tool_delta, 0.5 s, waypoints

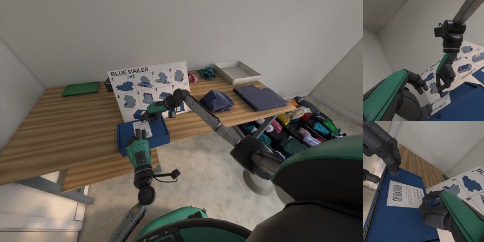R -129 473 425, -19 98 2, -97 -19 13, 0, tips 33 78 94, 26 104 124, 5 40 64, -10 38 59, -22 38 55. L -151 433 295, -30 47 83, 15 88 -44, 31, tips 15 -24 124, 24 -70 125, 6 -70 125, -10 -40 66, -21 -39 60. Base. Head -20 42. Camera 1328, 2 74 68, 100 -3 0

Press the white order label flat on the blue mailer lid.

R499501484501500500500t500500500i503506498m500500500r500500500l500500500 L499535517500498499501t500500500i500500500m500500500r500500500l500500500 B500500500
